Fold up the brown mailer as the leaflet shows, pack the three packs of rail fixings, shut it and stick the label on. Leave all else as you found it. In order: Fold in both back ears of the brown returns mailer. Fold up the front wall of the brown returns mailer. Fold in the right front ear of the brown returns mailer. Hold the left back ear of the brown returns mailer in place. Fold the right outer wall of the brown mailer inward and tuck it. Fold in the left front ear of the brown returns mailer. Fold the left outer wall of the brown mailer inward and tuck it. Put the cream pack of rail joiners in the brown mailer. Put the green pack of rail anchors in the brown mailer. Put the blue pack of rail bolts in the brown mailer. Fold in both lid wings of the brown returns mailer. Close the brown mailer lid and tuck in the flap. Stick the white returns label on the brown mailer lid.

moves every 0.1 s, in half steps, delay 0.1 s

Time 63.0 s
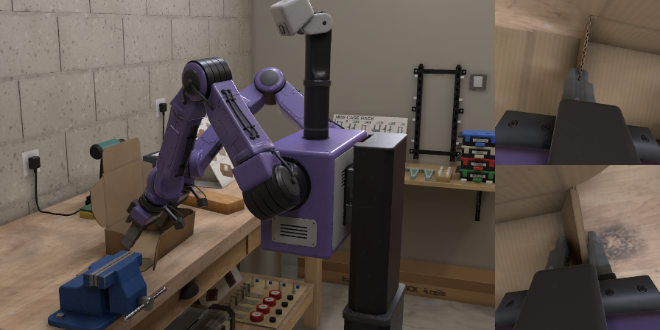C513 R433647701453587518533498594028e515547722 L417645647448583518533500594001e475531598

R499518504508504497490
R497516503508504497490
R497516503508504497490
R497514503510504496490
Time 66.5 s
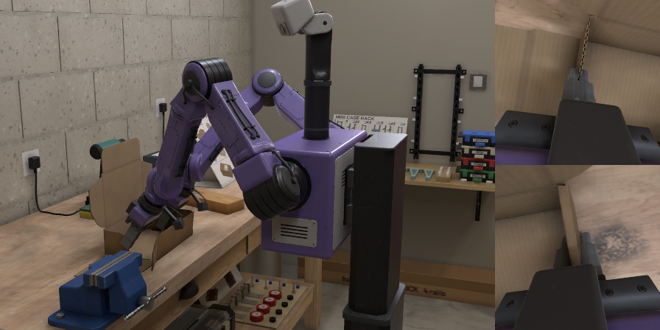C513 R433650701454587519533497594014e513548721 L416645646447583518532500595001e475532598

R496532501507502499503
R496532501
hold
hold
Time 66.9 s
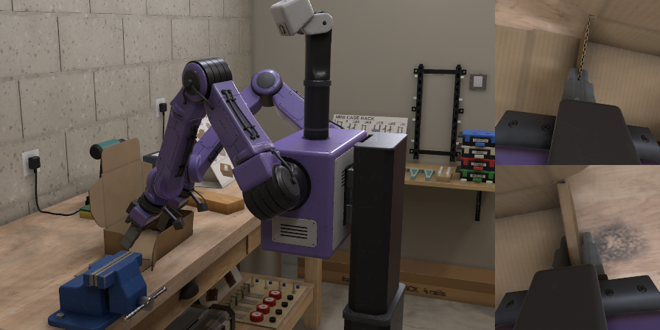C513 R433651701456588520533495594017e512548721 L416645646447583518532500595001e475532598

R493522501
R493516501506502503492
R493512501e493506496
R493510501
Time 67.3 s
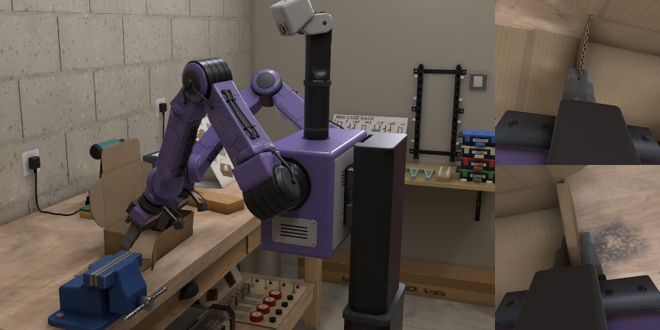C513 R433651701456588519533496594014e512548721 L416645646447583518532500595001e475532598

hold
hold
hold
R493504501 L494504503
R493500501 L492502503
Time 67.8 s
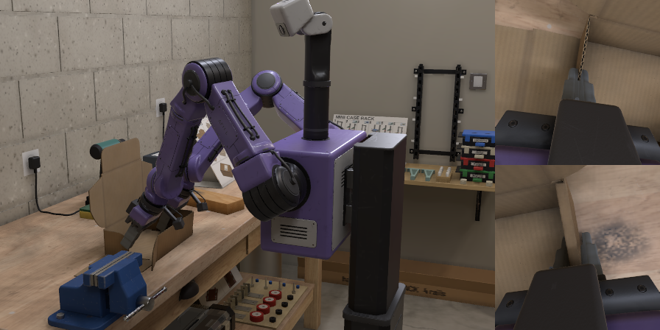C513 R433651701456588519534496594014e513549722 L416645646447583518532500595001e475532598

hold
R493502501
R496508501
R497514503 L497502503
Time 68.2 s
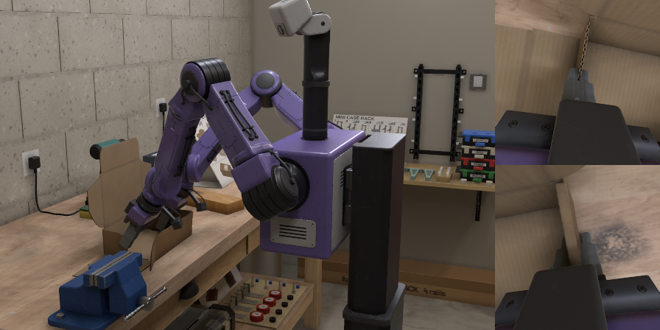C513 R433651701456588519534496594014e513549722 L415645646447583518532500595001e475532597

R497516503
R497520503
R497520503
hold
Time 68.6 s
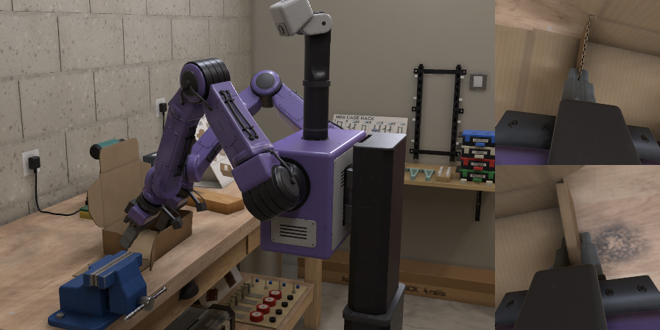C513 R432651701456588519534496594014e512549721 L415645646448583517532500595001e474532597

R497522503
R497522503508500503507
hold
hold
R497524503
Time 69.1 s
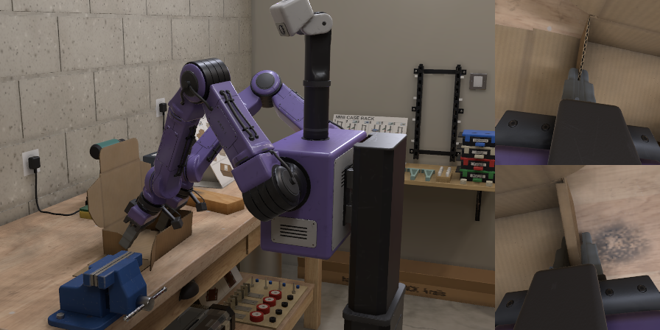C513 R433651701457588520534496594015e512549721 L415645646448583517532500595001e474532597

R497524503507500504510
hold
R497524503
hold
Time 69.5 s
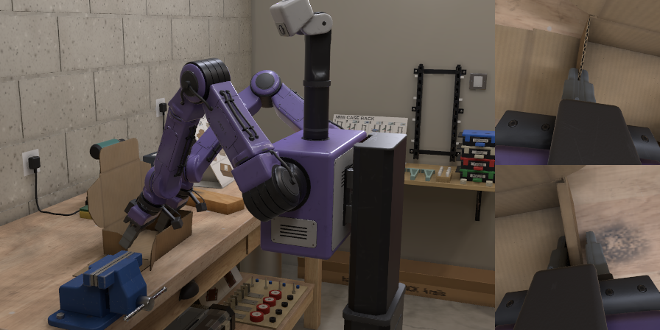C513 R433651701457588520533495594025e512549721 L415645646448583518532500595001e474532597

hold
R497524503504502504492
hold
hold
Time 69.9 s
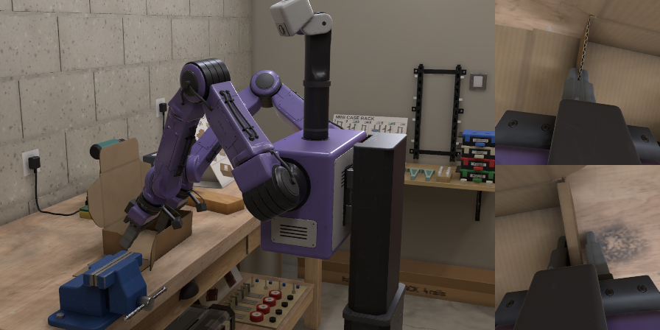C513 R433651701457588520533494594017e512549721 L415645646448583518532500595001e474532597

hold
R497522503504502507500
hold
R497518503
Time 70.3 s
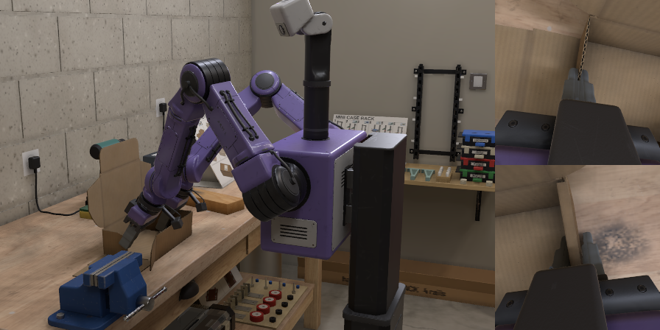C513 R433651701457588520533494594017e512549721 L415645646448583518532500595001e474532597

R497514503504502507492
R497510503
R497508503
hold
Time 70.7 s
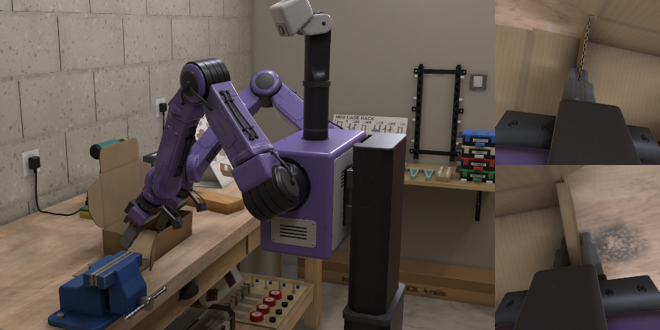C513 R433651701457588520534496594014e512549721 L415645646448583517532500595001e474532597

hold
R497508503
R497508503507500504504
hold
hold
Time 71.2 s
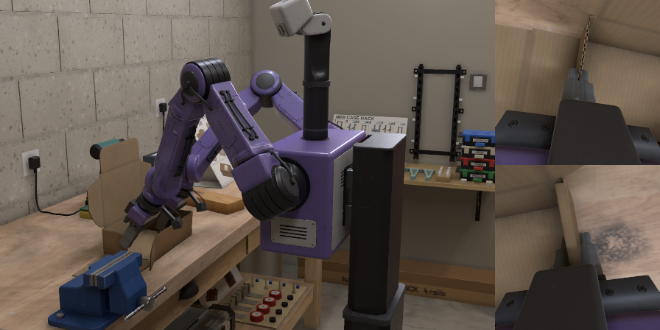C513 R433651701457588519534496594014e512549721 L415645646448583518532500595001e474532597

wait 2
L499500501500502500518
L499498501
L499496501
L500490500500500500500
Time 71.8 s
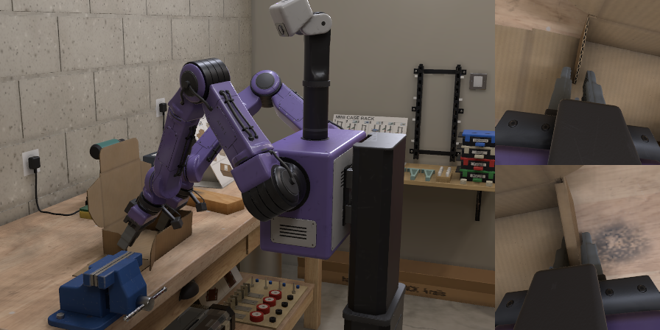C513 R433651701457588519534496594014e512549721 L415645646448583518533500595019e474532597

L501470499
L504444499
L508408497e508464418
L516386493500500497480e507462391
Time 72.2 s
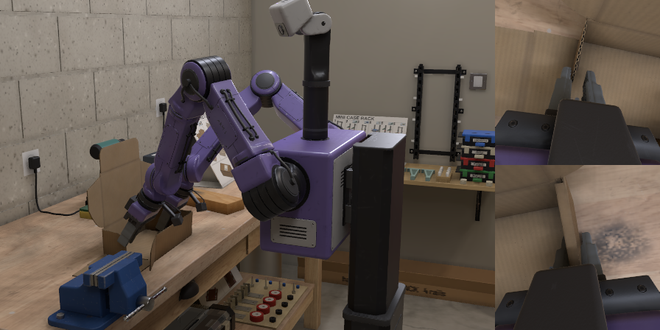C513 R433651701457588519534496594014e512549721 L415642646448583518532500595019e475530595

L534386483496500487500e497470373
L555406473490500476500e487484374
L575446467486502463500
L586484462484502456500
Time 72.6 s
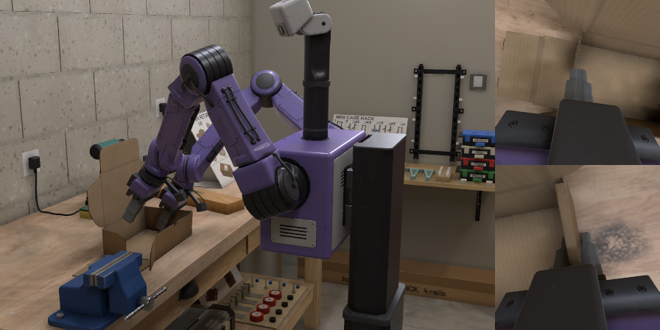C513 R433651701456588519534497594014e512549721 L421624644452586516532500595000e475525574

L592512459482504451500
L595524456483502449500
L595530456482502448500e462526459
L595536456482502451500e460528469
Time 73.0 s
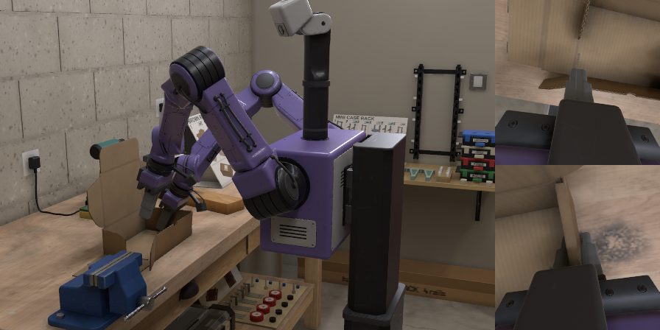C513 R433651701457588519534497594014e512549721 L434624638474596509533500594000e471527565

L583560459483502455500
L569588465486502463500
L545602475490500473500
L520600480
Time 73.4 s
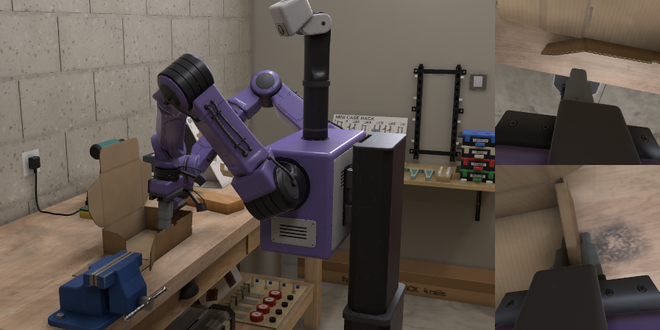C513 R433651701457588519534497594014e512549721 L446633632496600502534500594000e464532564

L489572472e466530506
L458542460e473526479
L429518460e475526463
L408506470e473530467
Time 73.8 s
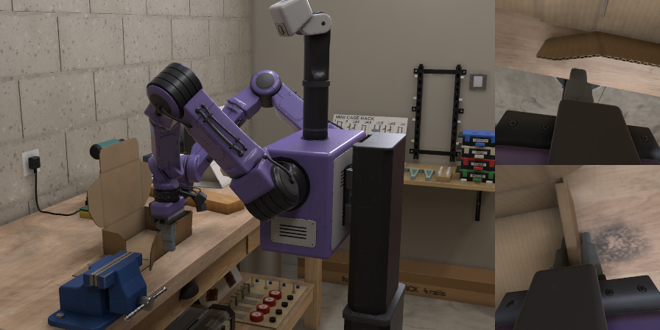C513 R433651701457588519534497594014e512549721 L445644628501600500534500594000e459536564

L400502493e469532489
L400502518e467534513
L411502550e466534542
L426504574e469534565
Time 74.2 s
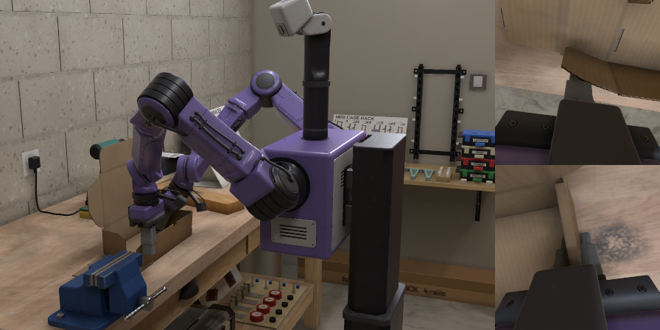C513 R433651701457588519534497594014e512549721 L433644626501600500534499594000e456539562

L452504591e476530581
L479506598e486524582
L509504593e497514576
L531506585e506506568
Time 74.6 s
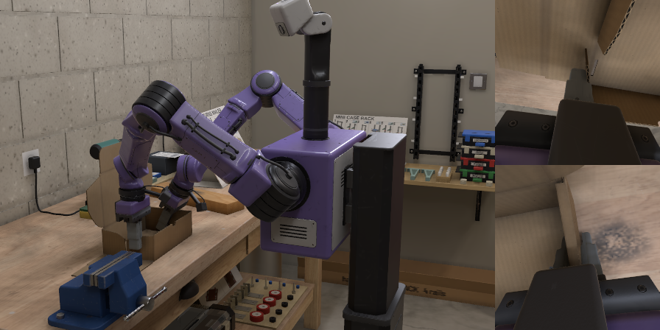C513 R433651701457588519535497594014e512549721 L424643637501600500534500594000e452544572

L548506568e513496555
L557504554501500501500e517490542
R494508503508498503500 L557504534
L550502521
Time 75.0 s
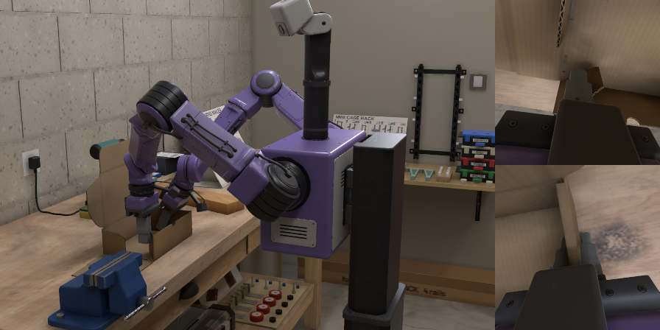C513 R433651701456588519534497594014e512548721 L431644649500600500534500594000e454544583

L534502511
L517496506
L503474506
L490448501501500499540
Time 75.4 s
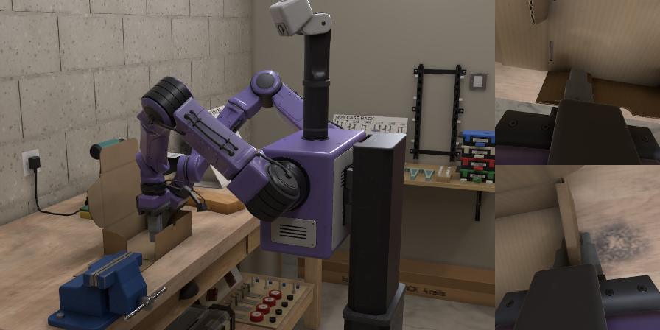C513 R433651701456588518532497595014e513549722 L436644651500600500534500594000e455542584

L466424483501500499540
L442418456503500497540e499486428
L421436424506500497521e490498405
L408462400507500496500e482510391
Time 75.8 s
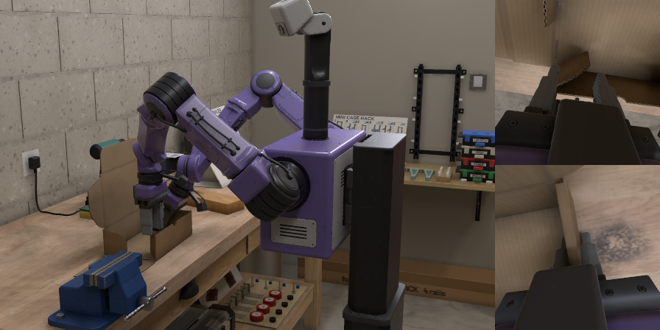C513 R433651701456588518533497594014e512549721 L431633648500600501534499594060e456540575

L404490384507500496500e480522390
L404514378506500497500e480532395
L412544381504500499500
L424572390
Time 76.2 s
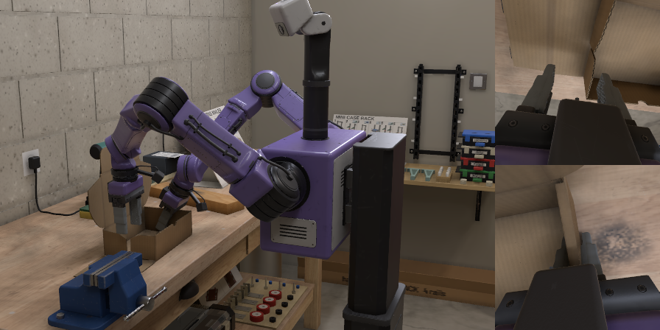C513 R433651701456588518533497594014e513549722 L418631631502600505534494594060e453543559

L438586407501500499500
L452588424
L465574442
L475558458
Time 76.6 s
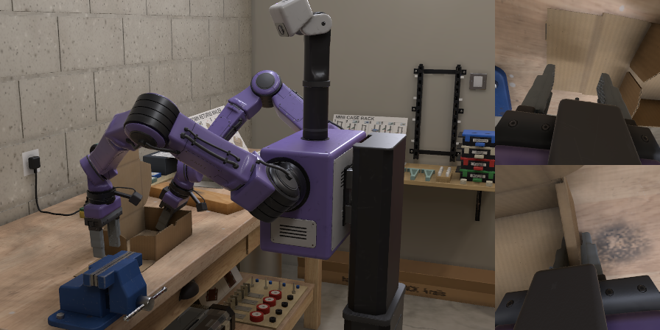C513 R433651701456588518533497594014e513549722 L408643617503600507534493594060e450550552

L483536475
hold
L496508496
hold
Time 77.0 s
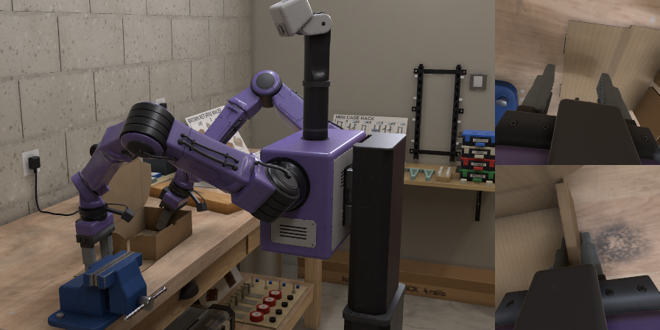C513 R433651701456588518533497594014e513549722 L406648613503600506534493594060e449552551

L499502501
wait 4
L500500500
hold
hold
hold
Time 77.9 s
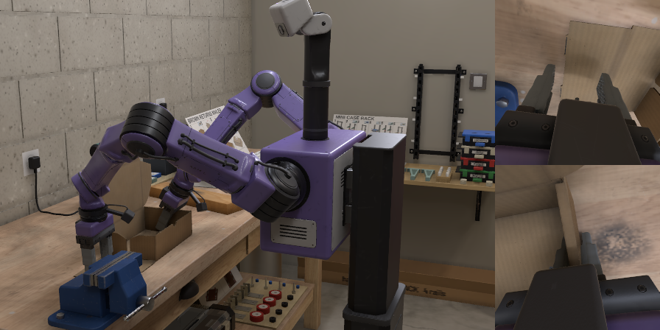C513 R433651701456588518533497594014e513549722 L406648613503600506534493594060e449552551

hold
L508518503500498500500e496506499
L516532504500496500500e494508503
L517538508e493510507
L513530513500496500500e493508510
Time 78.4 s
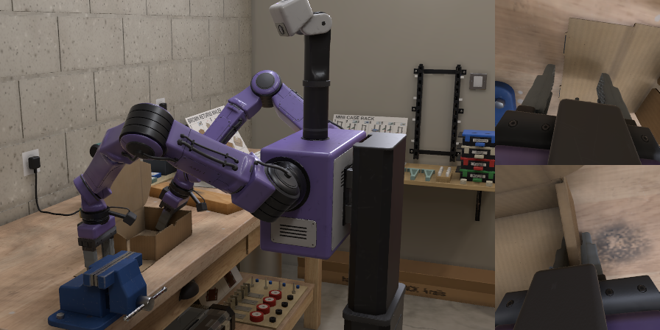C513 R433651701456588518533497594014e513549722 L408652613503600506533493594060e448553552

L508518517
L507510518
L504504518
L504504518
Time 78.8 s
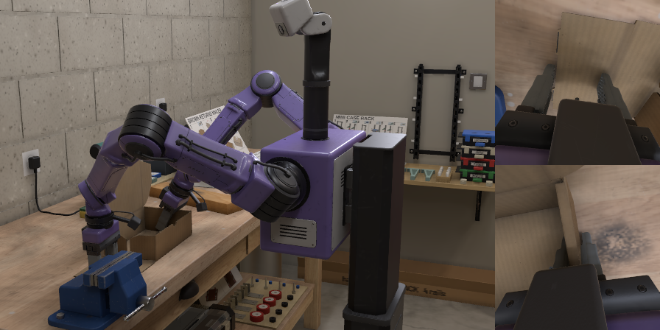C513 R433651701456588518533497594014e512549722 L409653615502600506532494594061e448553553

L504502516
L503496514
L503488514
L503480514
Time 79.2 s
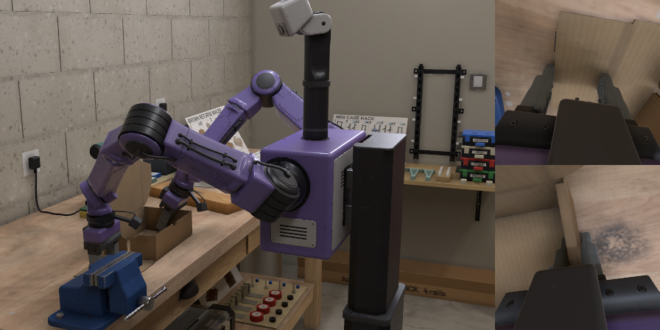C513 R433651701456588518533497594014e513549722 L409653615502600505532495594062e448553555

L504470516
L506464517
L507460521
L508458525
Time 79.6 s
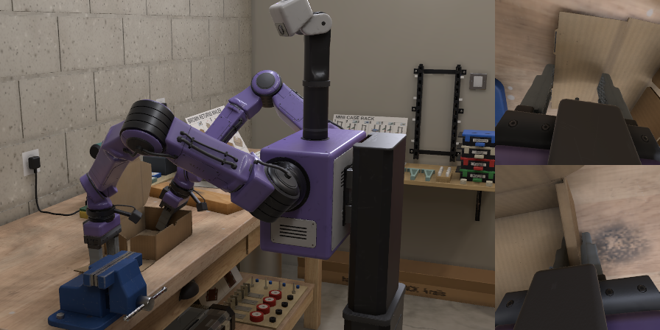C513 R433651701456588518533497594014e513549722 L410648616502600505532495594062e449550554

L510458530
L511460534
L511462540511500497500e506496492
L513464544518500493500
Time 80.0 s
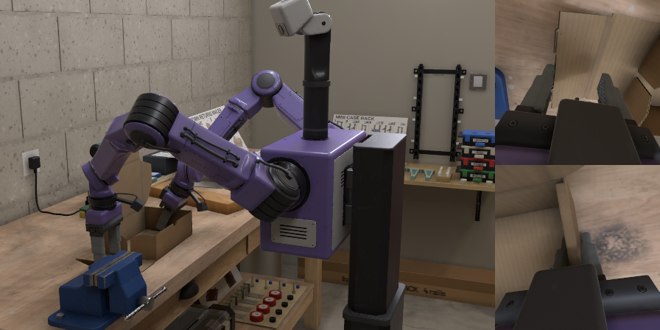C513 R433651701456588518533497594014e513549722 L411642619502600505532495594062e451547555

L514468545525500492500
L511472542528500492500
L499476518525498500500
L482478484523496511500
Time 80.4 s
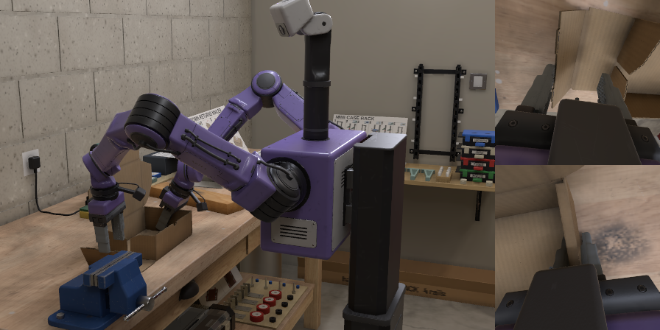C513 R433651701456588518533497594014e513549722 L413637624504599514532485594061e451548553

L459484439520494525500
L443492407518492535470e544512385
L442504400517490540500e547520385
L445520411517490542460e542526401
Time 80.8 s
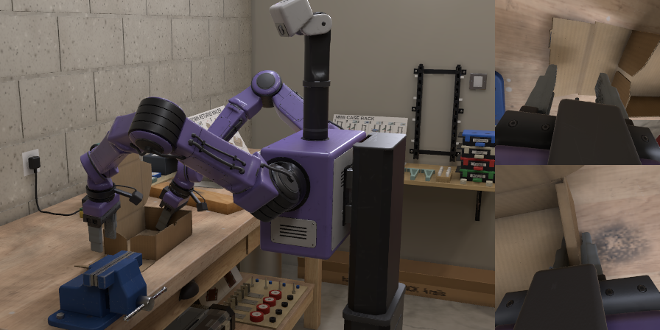C513 R433651701456588518533497594014e513549722 L407634616492597524532480593039e455549542

L452540435516490544470e531522429
L460560455514490542500e518516459
L472570477513492538500e503508489
L482572493511494531500e490502510
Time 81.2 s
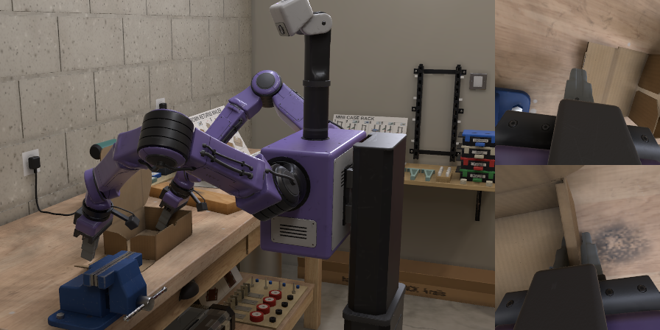C513 R433651701456588518533497594014e513549722 L400641605467589531531479593000e460553528

L492560503507496521500
L497544506
L500526506
hold
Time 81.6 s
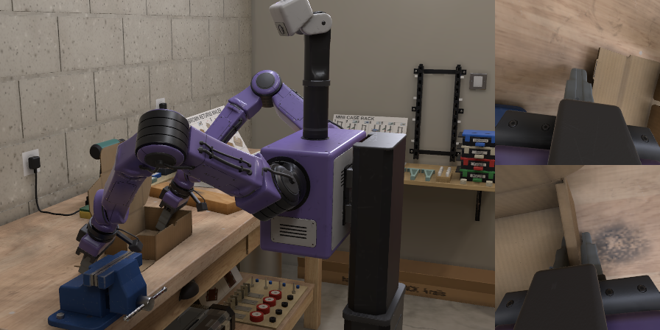C513 R433651701456588518533497594014e513548722 L399649606458585533531479593000e458553531

hold
L497504500
hold
hold
hold
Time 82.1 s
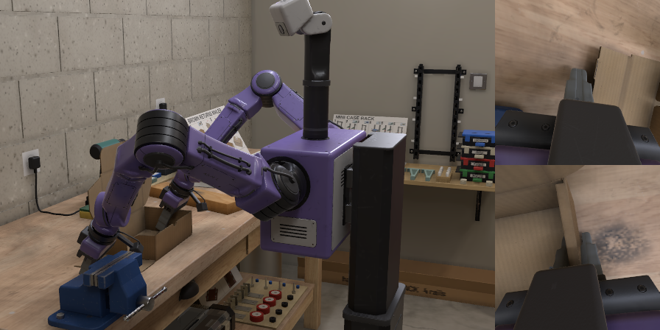C513 R433651701456588518533497594014e513548722 L399649606458585533531479593000e458553531

R497510503
L497502497
hold
hold
L497502500
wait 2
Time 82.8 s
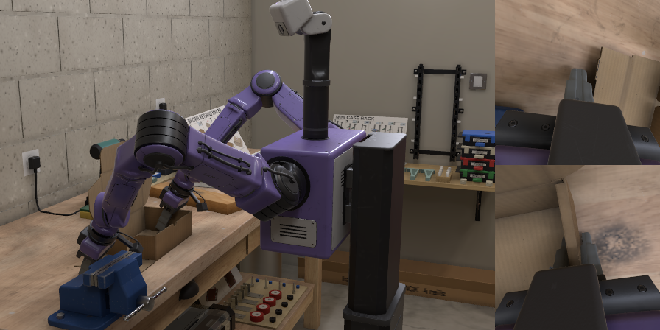C513 R433651701456588518533497594014e513548722 L399650606458585533531479593000e458553531

L500502514501502499500
L504500527504502499500
L507490535508502497500
L508478534514500494500
L508458534525500492500
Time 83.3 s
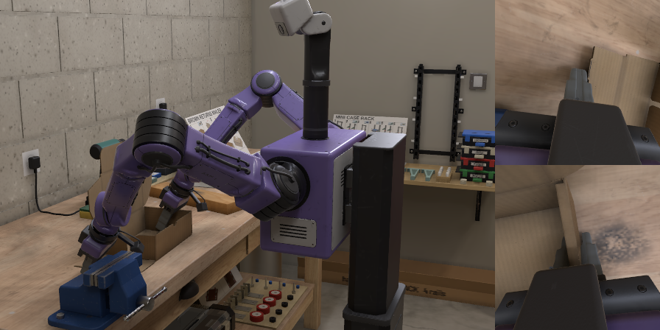C513 R433651701456588518533497594014e513548722 L399649609459584535531476592000e457553532

L513442538535500487500
L516432549542502486500e523540441
L517426557547502484500
L518430564547500484500
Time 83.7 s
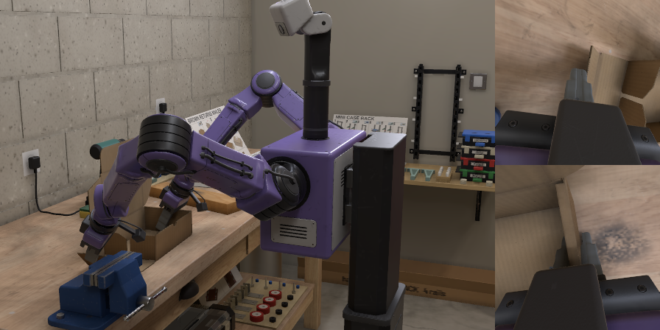C513 R433651701456588518533497594014e513549722 L402639615465579551529458586000e461556525

L521436569547500484500
L521452566535500487500
L518470561521500493512
L517490557
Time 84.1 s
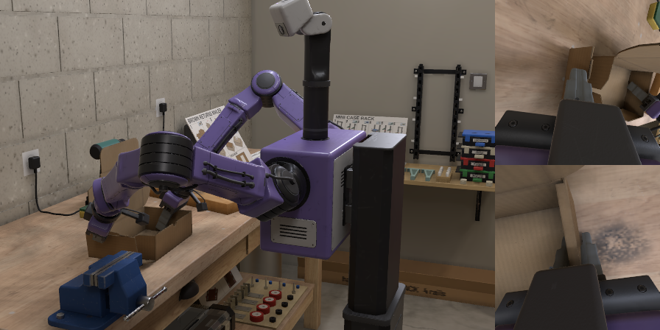C513 R433651701456588519533497594014e513549722 L405632624469570565526441576000e461561522

L517506557504500499540
L520514559506502497530e476458564
L520516562508502497526e479456572
L523512568510502496500e486436596
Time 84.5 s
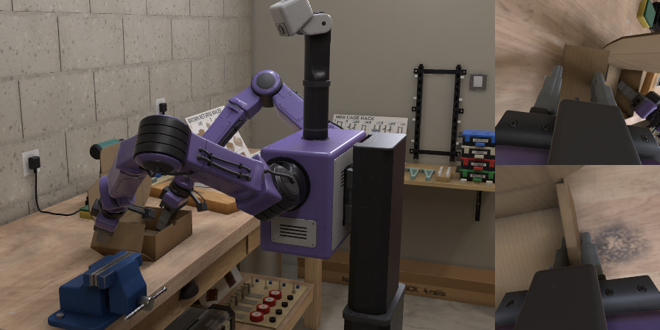C513 R433651701456588519533497594014e513548722 L408632633470567567525437574066e458553532

L527506572510502496507e499410632
L525506571e511404650
L523506565501500499500e521414651
L518514555494500503500e528432644
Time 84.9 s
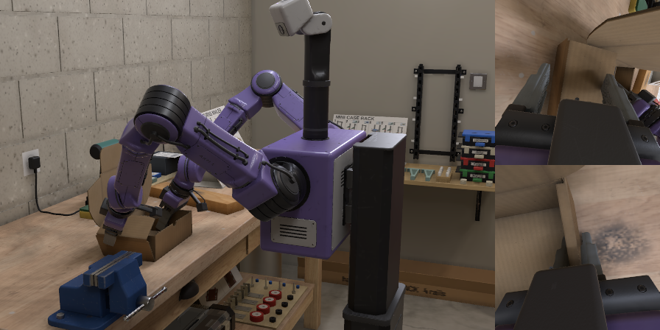C513 R433651701456588519533497594014e513548721 L411632644471565570524434571073e458540551

L514520548487500504495e530448634
L510522535480500508500e534460622
L506524523475500508491e537468605
L501524513470500510500
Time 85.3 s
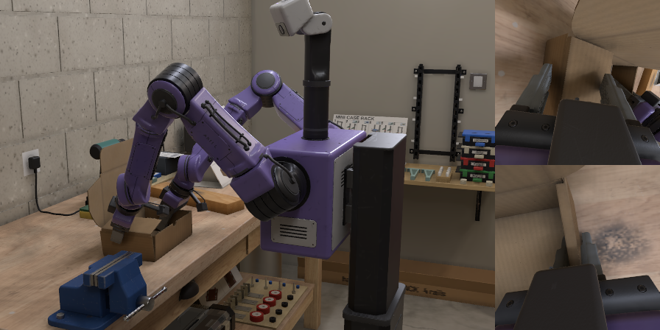C513 R433651701456588519533497594014e513548722 L413635650470568566526439575064e461534566

L501524507467500510500
L499524504466500511500
L499526504465500513496
L499526501462500513500
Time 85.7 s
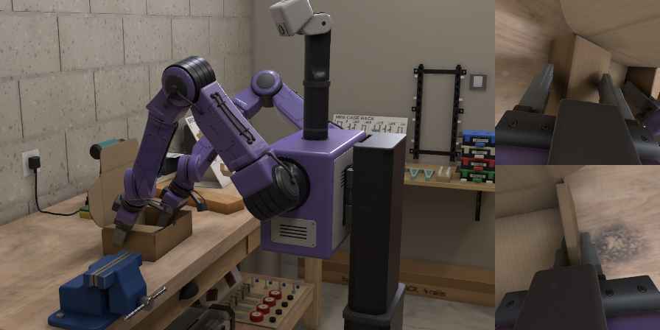C513 R433651701456588519533497594014e513549722 L414638651465577553529455585061e468530583

L499526501462500513496
L497526500463500511500
L497526500466500511497
L497528500469500511500
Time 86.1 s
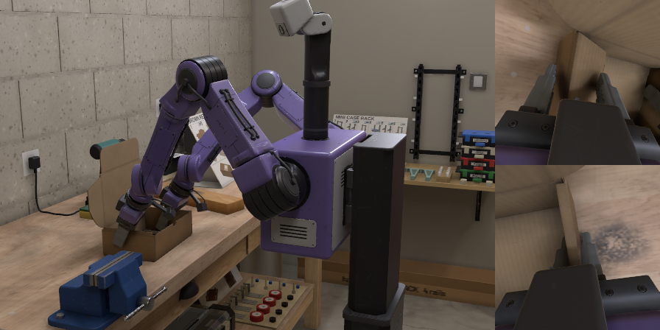C513 R433651701456588519533497594014e513549721 L414642651460583538531474591054e474530594

L497528497469500511495
L496530496467500513500
L497530494467500510500e516520549
L496524496475500508500e499516524
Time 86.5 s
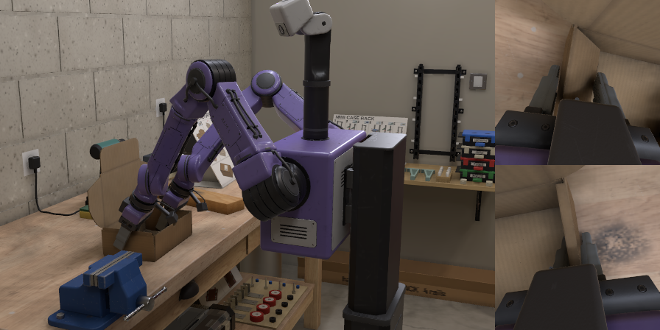C513 R433651701456588519533497594014e513549721 L414646650455586524532491594049e478533603

Le477510494
Le463506472
L496502499e452504455
L496502496497500500497e448506451
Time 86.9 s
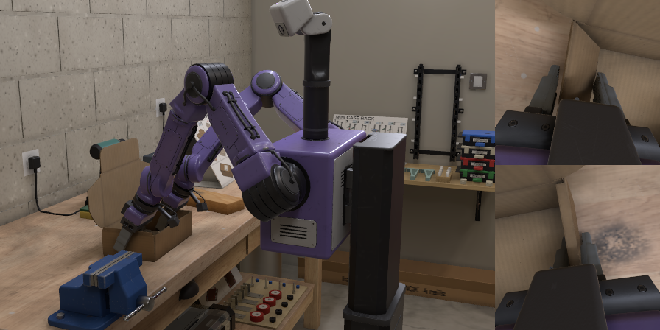C513 R433651701456588519533497594014e513549721 L414647650453586518532498595049e474534601

L494504492496500501500e459508462
L492506486492500503500e475506480
L490506482490500504490
L490504482492500503478
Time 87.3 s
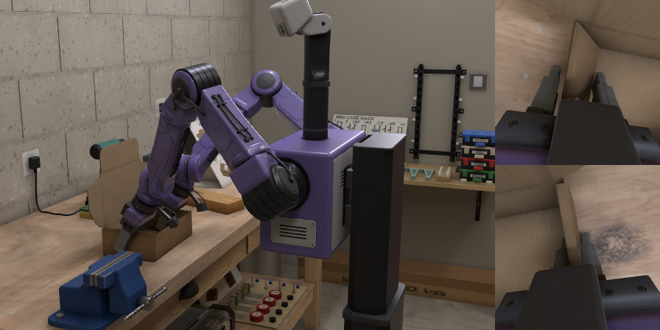C513 R432651701456588519533497594014e513548721 L413648649453587516533500594038e469535597

L489500480
L494500486
hold
L494500489496498501488
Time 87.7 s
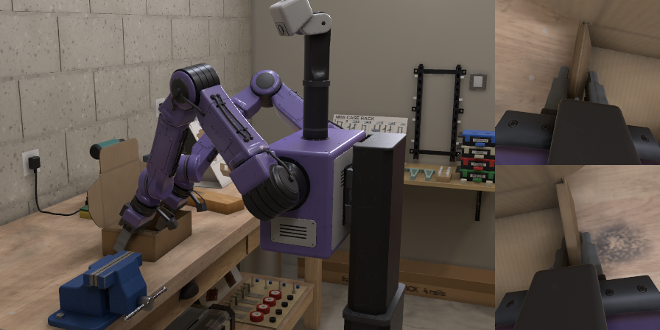C513 R432651701456588519533497594014e512548721 L413648647452587515533502594026e469535597

hold
hold
hold
hold
